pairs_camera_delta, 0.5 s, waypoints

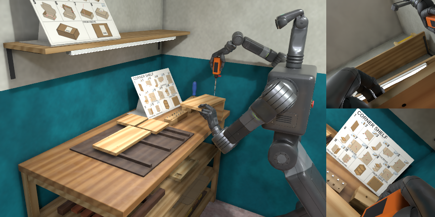R 341 -258 1788, -5 94 35, -87 -21 45, 36, tips 16 20 124, 20 71 125, 5 71 125, -12 68 122, -28 67 109. L 219 3 1628, -72 -43 54, -19 87 45, 11, tips 14 -35 123, 23 -61 124, 3 -60 125, -10 -43 56, -22 -42 51. Base. Camera 689, 3 -94 -34

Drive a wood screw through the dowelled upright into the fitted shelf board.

R: position x=-1 y=+9 z=+3 grip=-15 thumb thumb_x=-1 thumb_y=+24 thumb_z=-6 index index_x=+0 index_y=-18 index_z=-6 middle middle_x=+0 middle_y=-12 middle_z=-5 ring ring_x=+1 ring_y=-3 ring_z=-1 little little_x=+0 little_y=+0 little_z=+0 | L: position x=+0 y=-1 z=+0 rotation rx=+0.3 ry=+0.0 rz=+0.0 grip=-10 thumb thumb_x=+3 thumb_y=-23 thumb_z=-9 index index_x=-1 index_y=+4 index_z=-1 middle middle_x=+2 middle_y=+19 middle_z=-11 ring ring_x=+0 ring_y=+0 ring_z=+0 little little_x=+0 little_y=+0 little_z=+0 | base forward=+0 left=+0 turn_left=+0.0
